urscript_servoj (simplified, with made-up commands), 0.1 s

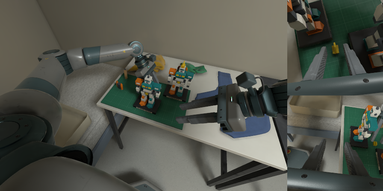R joints 131 22 -139 135 -131 -7 48, 402 51 209, -10 74 -66, 99 12 0, 47. L joints 67 54 -73 97 -79 69 -53, 609 233 40, 1 -53 -85, -100 -1 0, 42. Torso joints 613. Camera 123 41 576, 57 33 -75, 50 -87 0
right: servoj([2.2908, 0.3915, -2.4250, 2.3488, -2.2819, -0.1172, 0.8426])
right: rq_move(162)
left: servoj([1.1750, 0.9424, -1.2786, 1.6985, -1.3705, 1.1999, -0.9195])
left: rq_move(172)
set_torso([0.613])

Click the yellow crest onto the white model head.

right: servoj([2.2904, 0.3919, -2.4240, 2.3495, -2.2817, -0.1160, 0.8423])
left: servoj([1.1556, 0.9272, -1.2860, 1.6999, -1.3937, 1.1737, -0.9058])
